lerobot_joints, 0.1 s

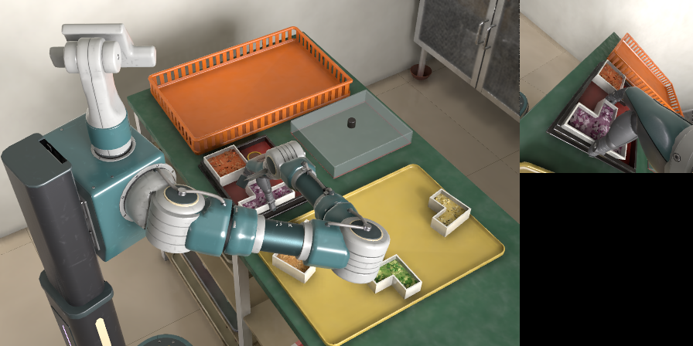R joints 71 45 -93 119 70 -45 -4, 416 8 41, 5 -1 -100, 20 98 0, 95, tips 16 -7 124, 24 103 125, 6 103 125, -10 43 56, -22 41 51. Torso joints 632. Base. Camera -368 -899 1338, 46 53 -72, 74 -67 -2
{"j1.pos": 70.8, "j2.pos": 45.4, "j3.pos": -92.9, "j4.pos": 118.7, "j5.pos": 69.7, "j6.pos": -45.2, "j7.pos": -4.4, "grip.pos": 99, "thumb_x.pos": 15.8, "thumb_y.pos": -7.5, "thumb_z.pos": 124.5, "index_x.pos": 23.8, "index_y.pos": 103.1, "index_z.pos": 125.1, "middle_x.pos": 6.4, "middle_y.pos": 102.9, "middle_z.pos": 125.5, "ring_x.pos": -9.8, "ring_y.pos": 42.5, "ring_z.pos": 56.3, "little_x.pos": -22.0, "little_y.pos": 41.4, "little_z.pos": 50.8, "t1.pos": 632.4, "forward.pos": 0.0, "left.pos": 0.0, "turn_left.pos": 0.0}

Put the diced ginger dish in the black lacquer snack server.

{"j1.pos": 71.0, "j2.pos": 45.6, "j3.pos": -92.7, "j4.pos": 119.0, "j5.pos": 69.9, "j6.pos": -45.5, "j7.pos": -4.4, "grip.pos": 100, "thumb_x.pos": 15.8, "thumb_y.pos": -9.5, "thumb_z.pos": 124.5, "index_x.pos": 23.7, "index_y.pos": 104.0, "index_z.pos": 124.7, "middle_x.pos": 6.3, "middle_y.pos": 103.7, "middle_z.pos": 125.4, "ring_x.pos": -9.8, "ring_y.pos": 41.5, "ring_z.pos": 58.3, "little_x.pos": -22.0, "little_y.pos": 40.4, "little_z.pos": 53.8, "t1.pos": 632.4, "forward.pos": 0.0, "left.pos": -0.1, "turn_left.pos": 0.0}
